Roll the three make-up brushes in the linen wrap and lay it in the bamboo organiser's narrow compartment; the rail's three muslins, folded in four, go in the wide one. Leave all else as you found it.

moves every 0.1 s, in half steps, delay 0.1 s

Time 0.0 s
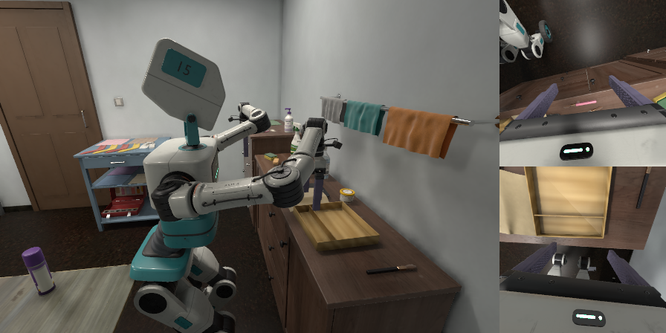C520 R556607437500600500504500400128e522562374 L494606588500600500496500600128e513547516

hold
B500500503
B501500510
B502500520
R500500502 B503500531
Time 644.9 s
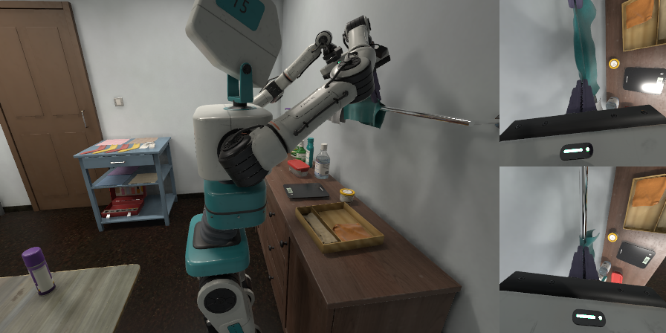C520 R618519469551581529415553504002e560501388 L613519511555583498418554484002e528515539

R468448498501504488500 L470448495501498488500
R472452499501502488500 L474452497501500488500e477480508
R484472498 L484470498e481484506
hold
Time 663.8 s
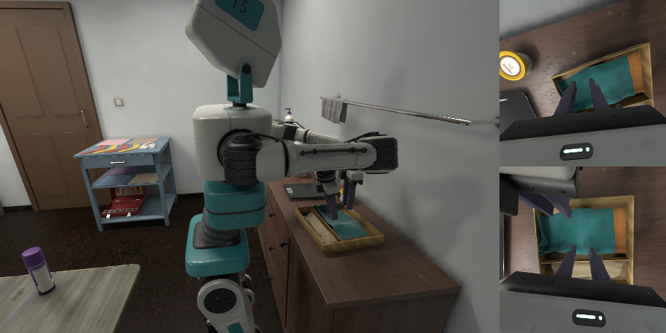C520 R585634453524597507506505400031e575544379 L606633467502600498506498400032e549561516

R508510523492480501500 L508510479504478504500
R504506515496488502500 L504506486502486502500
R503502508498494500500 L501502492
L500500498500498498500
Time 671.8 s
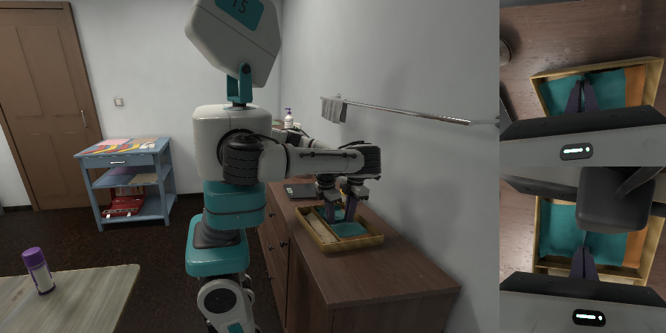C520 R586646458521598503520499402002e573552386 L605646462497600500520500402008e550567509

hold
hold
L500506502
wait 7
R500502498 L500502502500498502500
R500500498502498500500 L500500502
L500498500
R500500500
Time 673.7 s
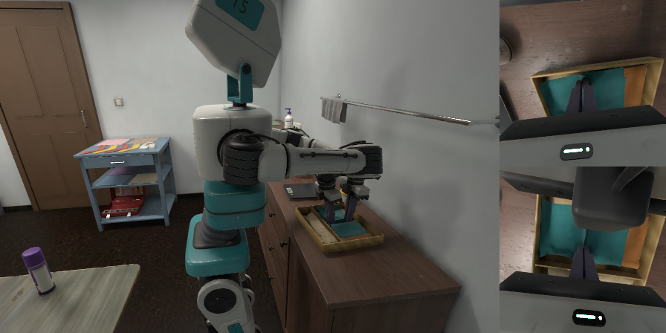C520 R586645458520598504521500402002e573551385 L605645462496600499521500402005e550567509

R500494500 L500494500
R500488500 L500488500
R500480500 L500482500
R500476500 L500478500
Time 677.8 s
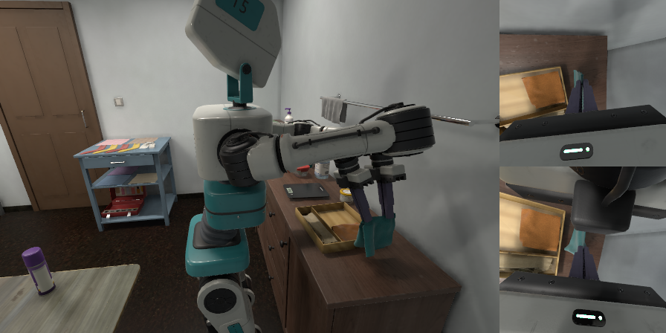C520 R596611408536591478519470407002e573525352 L615611412513595472520470407005e557555487

L500502498498500500500
hold
hold
hold
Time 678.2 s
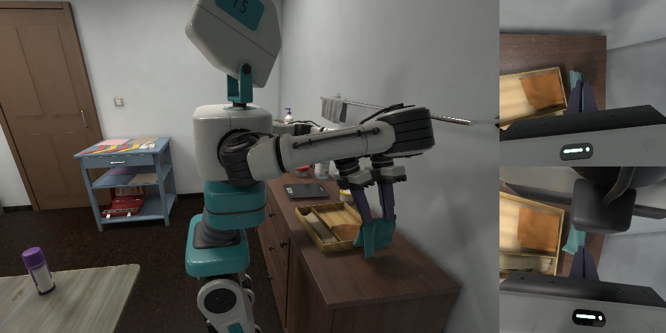C520 R596611408536591478520469407002e573525352 L615612412513595471520469407005e557555487

hold
hold
hold
hold
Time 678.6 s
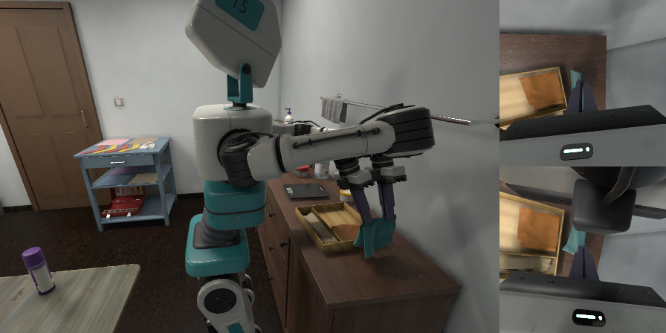C520 R596611408536591478520469407002e573525352 L615612412513595471520469407005e557555487

hold
hold
hold
hold
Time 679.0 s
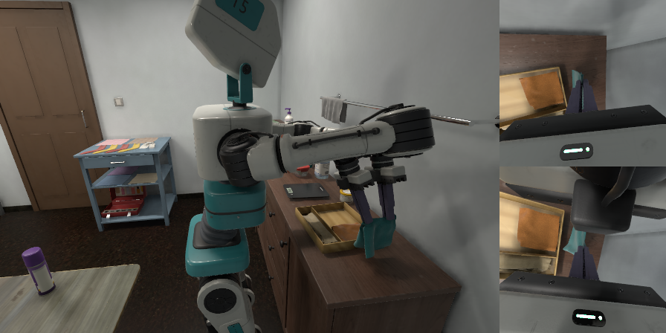C520 R596611408536591478520469407002e573525352 L615612412513595471520469407005e557555487

hold
hold
hold
hold
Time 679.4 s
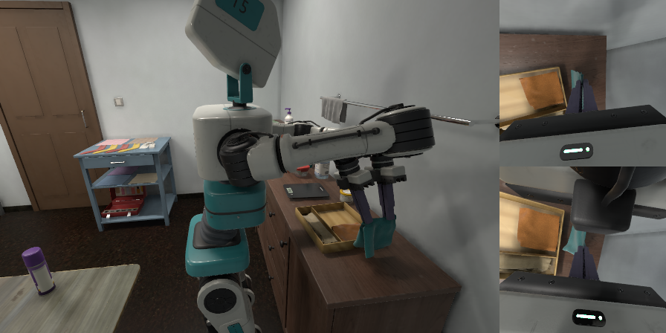C520 R596611408536591478520469407002e573525352 L615612412513595471520469407005e557555487

hold
R498508504498500498500 L500510504
R497518508496500498500e504500521 L499518508498500500500
R496524514494500499500 L496522516494500499500
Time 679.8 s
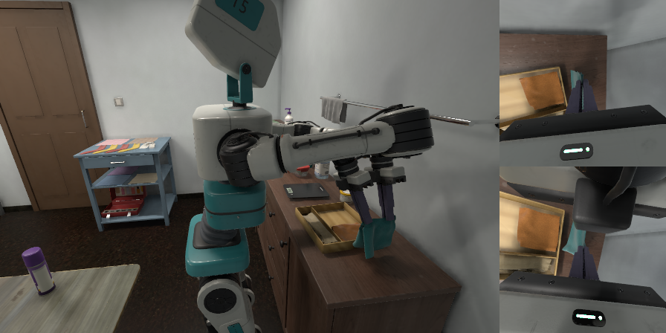C520 R596613408537590477519468407002e573526354 L615614413513595471520469407005e556556488

R496522522 L496522522494500499500
R495518528498500502500 L495518528
R492512531 L495514530
R492508533 L494508532500502502500
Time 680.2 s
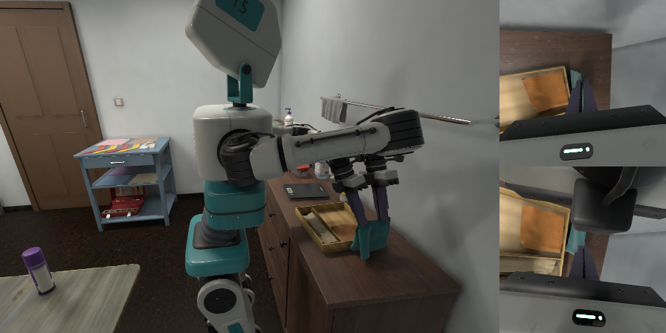C520 R594617414536590474519466408002e574528362 L614618418513594468520466408005e555560496

R492508533 L492508533
R492510531500500502500 L492510533
R494512532 L492514531500500502500
R495516530500500502500 L493518529
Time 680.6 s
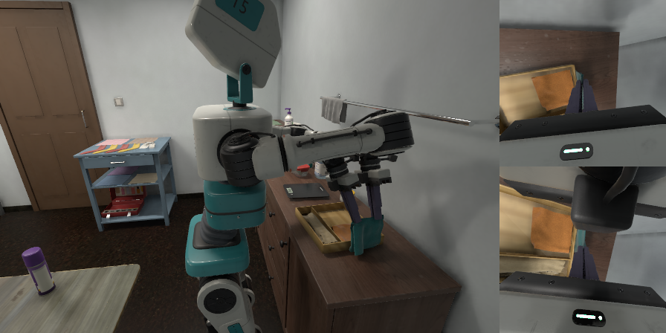C520 R593620421535590474520466408002e575530369 L612620426512594468519466408005e553562502

R493520527 L495518528500500502500
R495520528 L495520528
R495522528500500502500 L493522527500500502500
R493522527500502502500 L493522527500502502500
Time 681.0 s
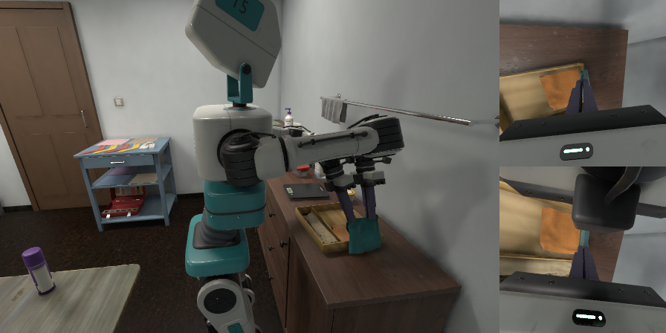C520 R592624428533590474520466408002e575534376 L611624432511594468520466408005e551564507

R495522526 L495522526500502502500
R495522526500500502500 L493524523500500504500
R495522526 L493524525500500504500
R493524525500500502500 L495524526
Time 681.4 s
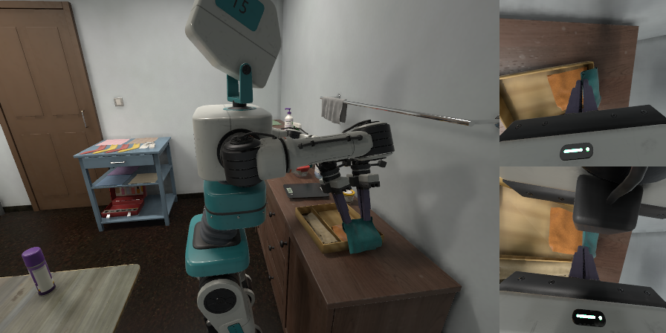C520 R590629433532591473519466408002e574538383 L610630438508594467520466408005e549567511

R493524525500502502500 L495524526500502502500
R495524524500502502500 L495524526
R495526524500500502500 L495524524498500502500
R495524526500500502500 L495524524500500502500
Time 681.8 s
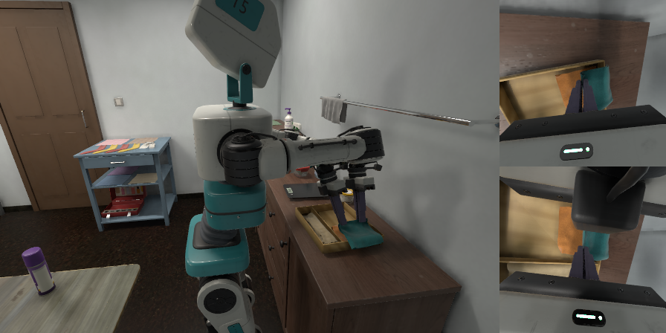C520 R589635439530591472519466408002e572543389 L609635443507594466520466408005e547569515

R495524526500500502500 L495524526500502502500
R495522526500500502500 L495522526500502504500
R493520525500500504500 L495520526
R494514521 L496514522500500502500
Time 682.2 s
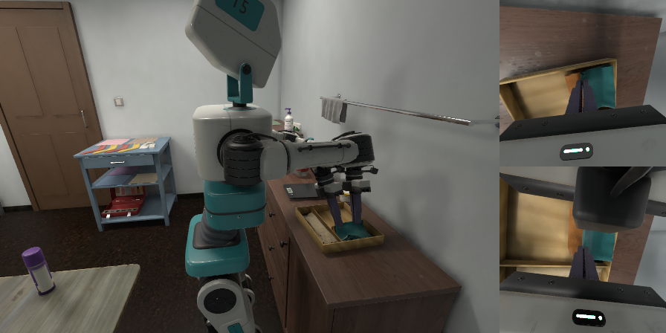C520 R588640444528592471520465408002e570548395 L607640449504594466520466408005e545571517

R496508516 L496508516500500502500
R499502508502500500500
hold
L500500500
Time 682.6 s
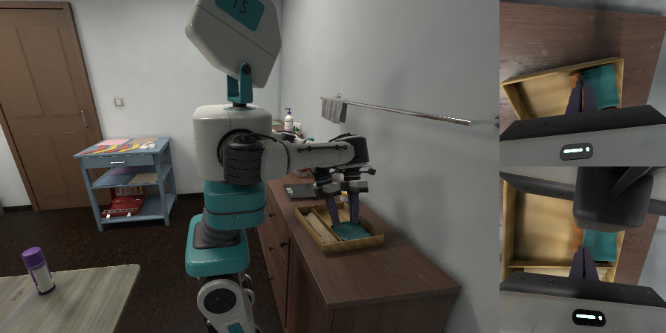C520 R587641447527592472520466408002e569549397 L607641451503594466520466408005e544572518

hold
hold
R500500504
R499500510500502500511 L500500502500500500508
R497500508
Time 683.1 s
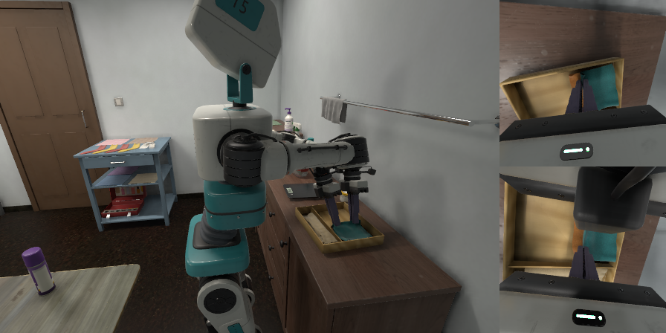C520 R587641448527592472519466408002e569549398 L607641451504594466520466408005e544572518

R500498504500500500512 L500498500500500500509
R500496502 L500496500
R500494502 L500494502
R497492506 L499492508
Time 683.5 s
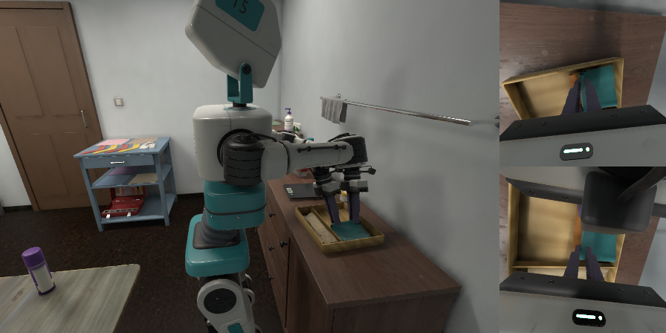C520 R587640448527592472519466408014e569549398 L607640451504594466520466408014e544571518

R497490510 L497490510
R498490514 L497490512
R498490518 L496490516498500500503
R496488520498500500503 L496488520
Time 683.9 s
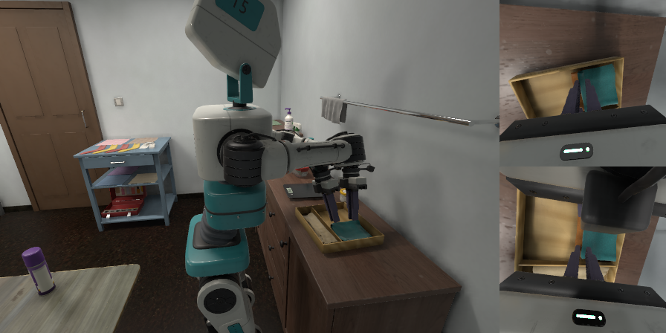C520 R587638451527592472519466408014e568548400 L606638454504594466520466408014e543570521

R496482520498500500506 L494484521500500502506
R496474520 L496474520
R496470516502500500507 L496468518502502500500
R494478499508506499500 L496474522502508496500
